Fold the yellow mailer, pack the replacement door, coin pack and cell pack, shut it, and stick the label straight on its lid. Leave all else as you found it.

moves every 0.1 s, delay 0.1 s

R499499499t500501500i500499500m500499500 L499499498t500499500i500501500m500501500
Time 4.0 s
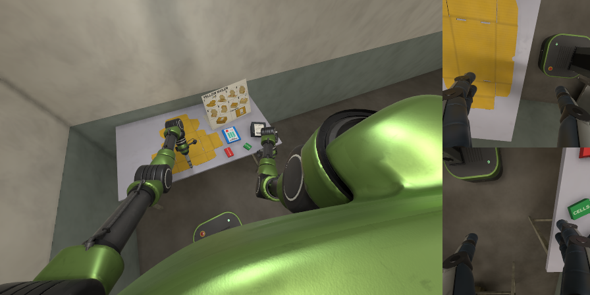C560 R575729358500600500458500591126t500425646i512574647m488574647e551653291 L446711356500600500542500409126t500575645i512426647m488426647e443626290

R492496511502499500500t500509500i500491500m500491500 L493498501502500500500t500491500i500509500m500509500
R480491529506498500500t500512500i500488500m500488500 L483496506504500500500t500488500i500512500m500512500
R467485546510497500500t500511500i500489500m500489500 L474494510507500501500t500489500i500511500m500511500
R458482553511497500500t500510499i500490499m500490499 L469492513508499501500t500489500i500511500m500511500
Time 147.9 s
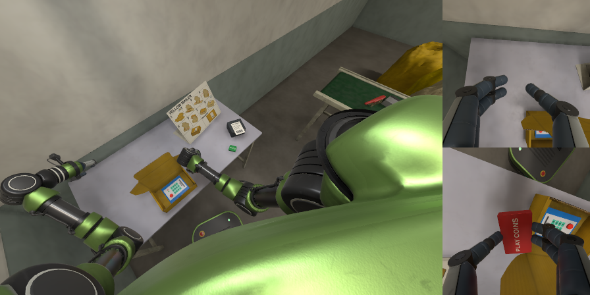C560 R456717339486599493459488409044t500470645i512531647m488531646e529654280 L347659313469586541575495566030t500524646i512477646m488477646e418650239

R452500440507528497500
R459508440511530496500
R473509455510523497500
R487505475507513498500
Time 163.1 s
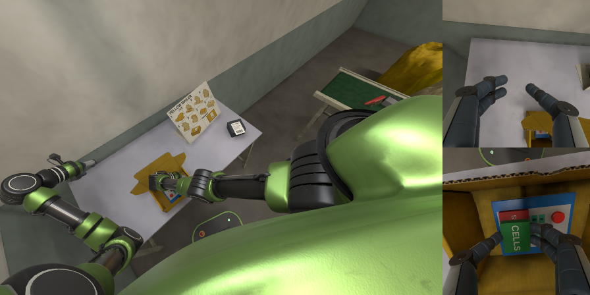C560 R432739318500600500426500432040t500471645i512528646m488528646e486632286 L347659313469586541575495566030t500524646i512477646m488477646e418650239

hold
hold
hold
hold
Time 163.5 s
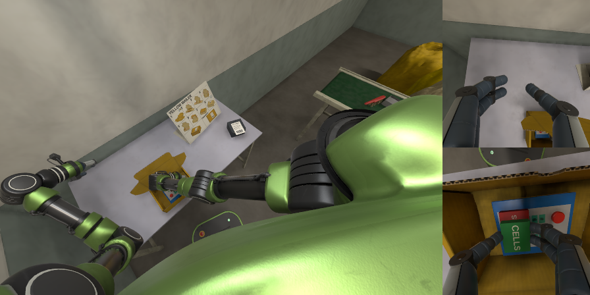C560 R433739318500600500426500432040t500471645i512528646m488528646e488633286 L347659313469586541575495566030t500524646i512477646m488477646e418650239

Rt500516496i500486496m500488497
Rt500506499i500495499m500496499
Rt500499500i500501500m500501500
R502499500t500498500i500502500m500502500
Rt500497500i500503500m500503500
Rt500496500i500504500m500504500
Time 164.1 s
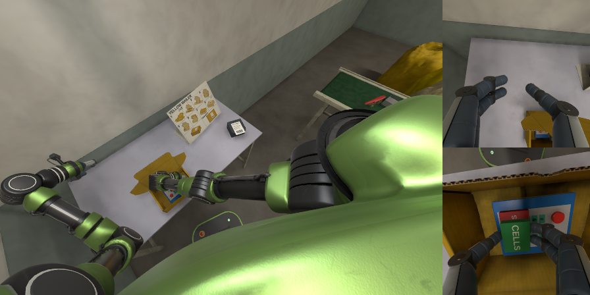C560 R433739318500600500426500432044t500468645i512530646m488530646e488633286 L347659313469586541575495566030t500524646i512477646m488477646e418650239

R502499499t500492500i500508500m500508500
Rt500494500i500506500
hold
hold
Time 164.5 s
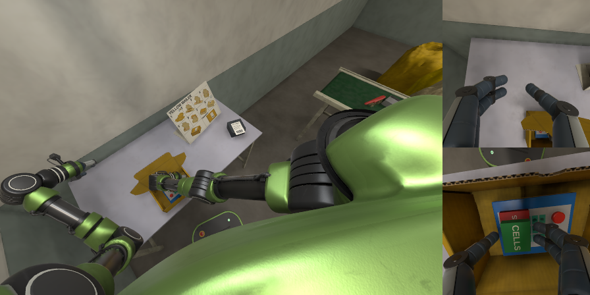C560 R433739318500600500426500432058t500462645i512537646m488537646e488633286 L347659313469586541575495566030t500524646i512477646m488477646e418650239

hold
hold
R502486499
R502473499
R504461499
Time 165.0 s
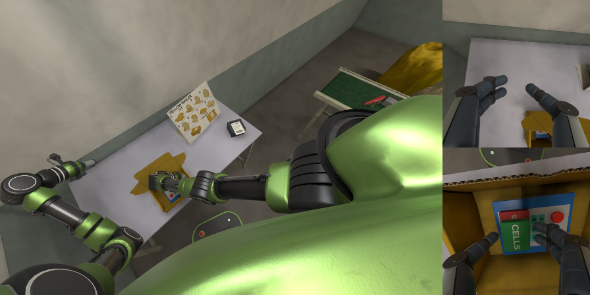C560 R433736318500600500426500432059t500461645i512537646m488538646e492636284 L347659313469586541575495566030t500524646i512477646m488477646e419650239

R505451498500499500500
R505448497498500501500t500504500i500496500m500496500
R503462491491505508500t500505500i500495500m500495500
R502482484482511517500
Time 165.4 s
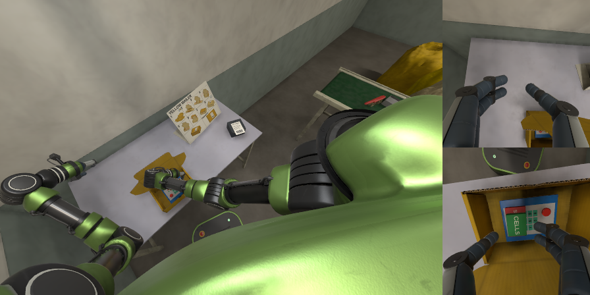C560 R433722317499600500427499432056t500463645i512536646m488537646e500642282 L347659313469586541575495566030t500524646i512477646m488477646e418650239

R501494479476516523500t500504500i500496500m500495500
R499494477473518527500i500498500m500498500
R496485477472519529500t500509498i500493499m500493499
R495476477472519530500t500502500i500498500m500498500
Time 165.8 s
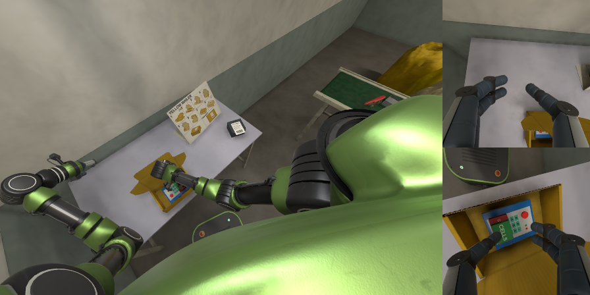C560 R433719310473594477421465450047t500467645i512532646m488532646e512648282 L347659313469586541575495566030t500524646i512477646m488477646e418650239

R495465479473519530500t500508498i500493499m500493499
R496456480473518530500t500497501i500502501m500501501
R498446483473518530500
R500439485473517530500
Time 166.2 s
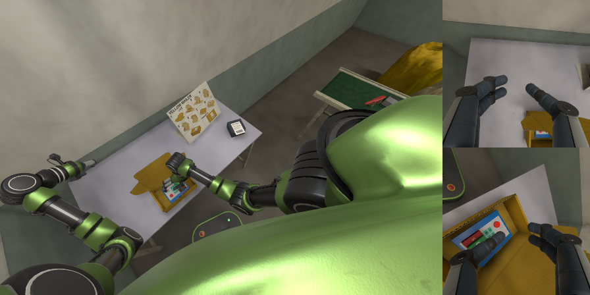C560 R429706303436566461434427486041t500471645i512529646m488529646e529654279 L347659313469586541575495566030t500524646i512477646m488477646e418650239

R504433488474516530500
R507430490475514529500
R511428492477513527500
R513431494479511524500
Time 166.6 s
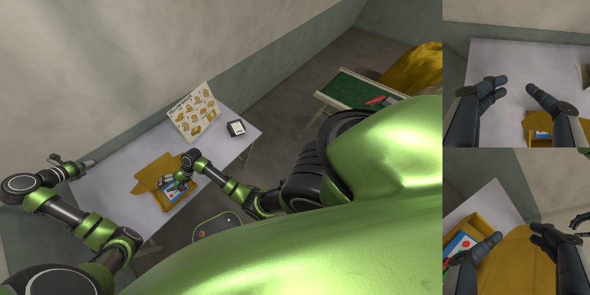C560 R430686299415535460457411515044t500469645i512530647m488530647e538655275 L347659313469586541575495566030t500524646i512477646m488477646e418650239

R511450496485508518500
R507472498
hold
R501497500
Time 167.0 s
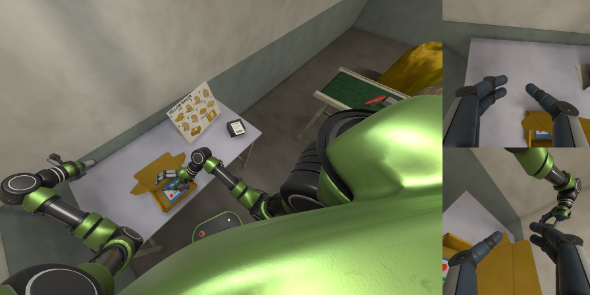C560 R432670298408512464475409532044t500469645i512530647m488530647e546656270 L347659313469586541575495566030t500524646i512477646m488477646e418650239

hold
hold
hold
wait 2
R501500499
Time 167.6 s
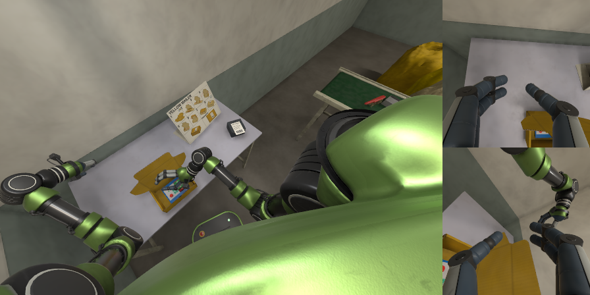C560 R432670298408511464476409533044t500469645i512530647m488530647e546656269 L347659313469586541575495566030t500524646i512477646m488477646e418650239

hold
R501500499
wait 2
B497499504
B489498517
B478495535
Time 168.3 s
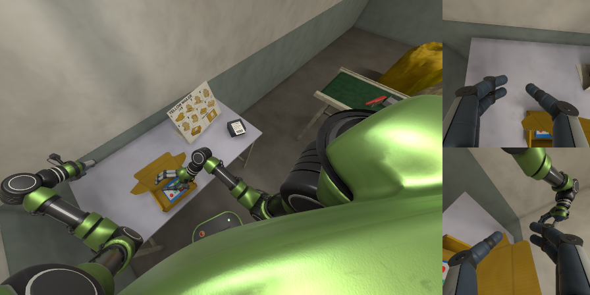C560 R432670298408511464476409533044t500469645i512530647m488530647e546656269 L347659313469586541575495566030t500524646i512477646m488477646e418650239

B467491551
B459489562
B456488568
B456488568
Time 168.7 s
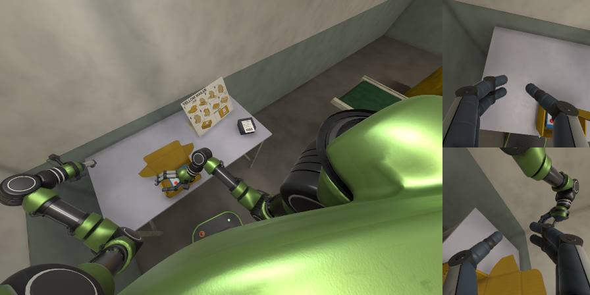C560 R433670297408511464476409533044t500469645i512530647m488530647e547656269 L348659312469586541575495566030t500524646i512477646m488477646e418650242

B461489561
B469492549
B480494533
B491497516
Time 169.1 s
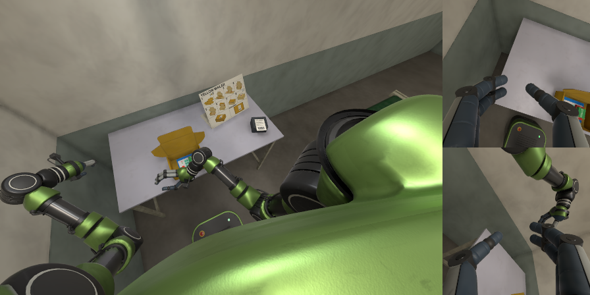C560 R432670299407511464476408533044t500469645i512530647m488530647e545656272 L347659314469586542575495566030t500524646i512477646m488477646e416650243

hold
hold
hold
hold
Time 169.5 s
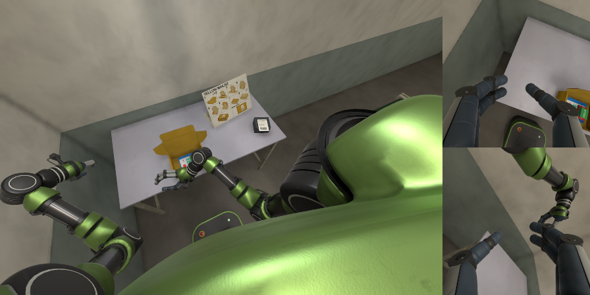C560 R432670298408511464476409533044t500469645i512530647m488530647e546656269 L347660313469586541575495566030t500524646i512477646m488477646e418650238

hold
hold
hold
hold
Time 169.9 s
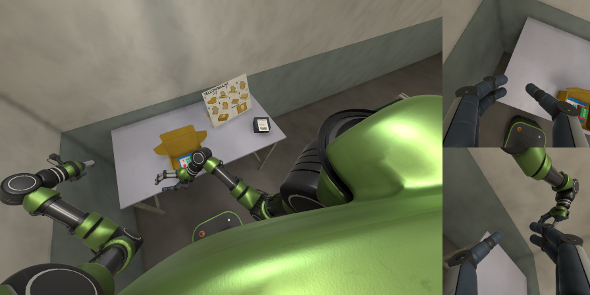C560 R432670298408511464476409533044t500469645i512530647m488530647e546656270 L347659313469586541575495566030t500524646i512477646m488477646e418650239

hold
hold
hold
hold
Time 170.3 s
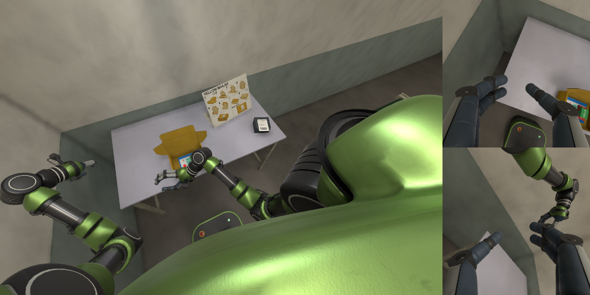C560 R432670298408511464476409533044t500469645i512530647m488530647e546656269 L347659313469586541575495566030t500524646i512477646m488477646e418650239

R502500499 L502499499
R501505500e499505501 L502504500e499505501
R501513500e499513501 L501513500e499513501
R501521500e499522501 L501521500e499521501
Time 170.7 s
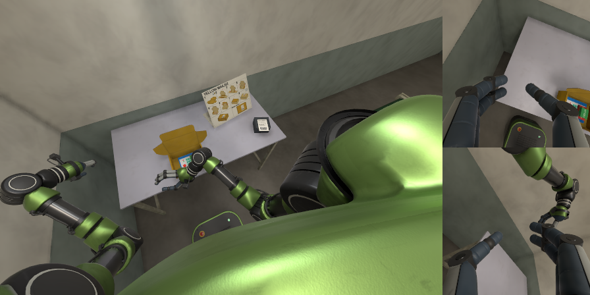C560 R432670298408511464476409533044t500469645i512530647m488530647e546656270 L347659313469586541575495566030t500524646i512477646m488477646e418650239

R501523500e500526500 L501524499e499525501
R501520499e500522500 L501520499e499522501
hold
hold
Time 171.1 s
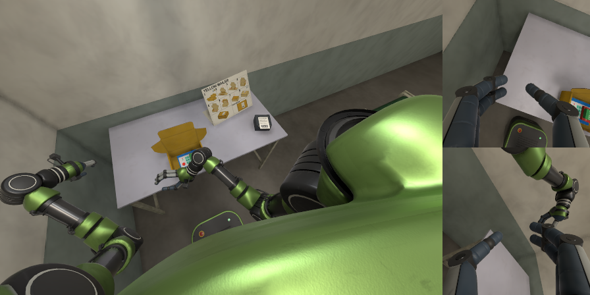C560 R432670298407511464476409533044t500469645i512530647m488530647e546655269 L347659313469586541575495566030t500524646i512477646m488477646e418649239

R502501499
hold
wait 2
R492493501491505509500 L504509512500507502500
R484487504482510518500 L506518524500514503500
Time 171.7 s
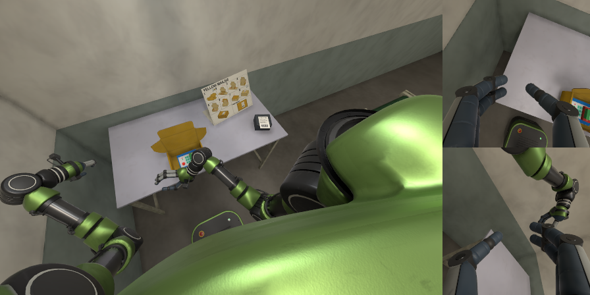C560 R432670298408511464476409533044t500469645i512530647m488530647e546656269 L347659313469586541575495566030t500524646i512477646m488477646e418650239

R481485511474516524500 L509526535500520504500
R484486521471520524500 L511528538501522504500
R490492531470524522500 L515529538502522503500
R496498540470527519500 L517528537503522503500
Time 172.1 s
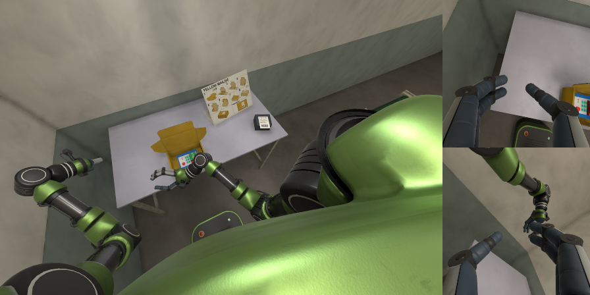C560 R426665301404484477500416555044t500469645i512530647m488530647e547656269 L349666322474585546586498552030t500524646i512477646m488477646e416649242

R504508546470529515500 L521528535503522503500
R510516551470531512500 L523527534503522503500
R516527554470531508500 L526526533504522502500
R521536554471531505500 L528526532505522501500
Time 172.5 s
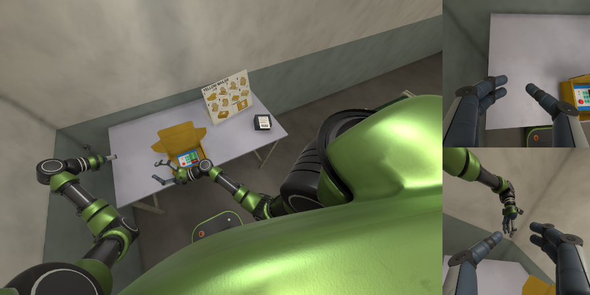C560 R426666316407465515534441574044t500469645i512530647m488530647e549656267 L354676334484583554596500529030t500524646i512477646m488477646e414646247

R525544551472530502500 L530525531505522501500
R529548546473529500500 L532525529506522501500
R532552540475527498500 L534523527506521500500
R534554535476525497500 L537522525507521499500
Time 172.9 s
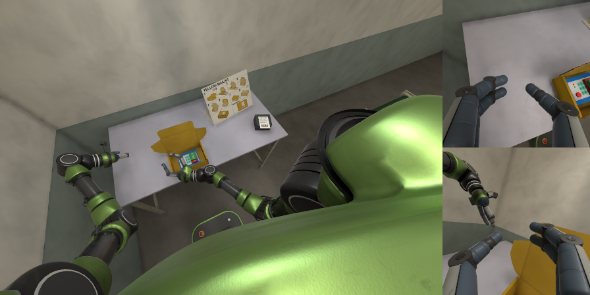C560 R432678334420473554560467573044t500469645i512530647m488530647e550656266 L364684345497579561600501505030t500524646i512477646m488477646e412644253

R536557529477524496500 L539521523507521499500
R538558524478523495500 L540520522507521499500
R539559518478522493500 L542519519508520498500
R538556514480520493500 L541517517508518498500
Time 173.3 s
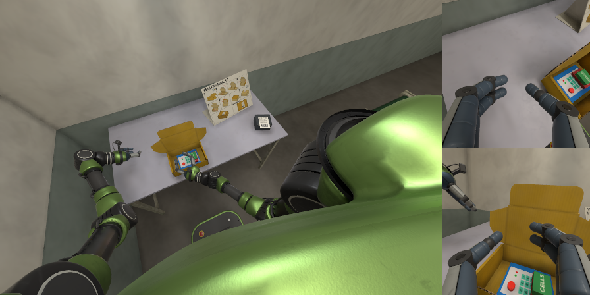C560 R444697345437493578577482561044t500469645i512530647m488530647e551656265 L376692353512575565598500481030t500524646i512477646m488477646e412641258

R528540508485514495500 L531512511506513498500
R516523504
L507501501
hold
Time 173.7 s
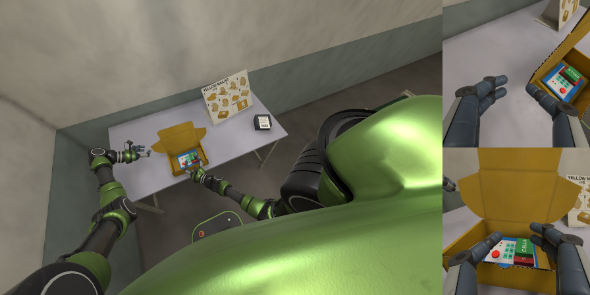C560 R454712349452512587586487549044t500469645i512530647m488530647e552656264 L386696358525569568594500465030t500524646i512477646m488477646e412639262

hold
hold
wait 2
R500498500
hold
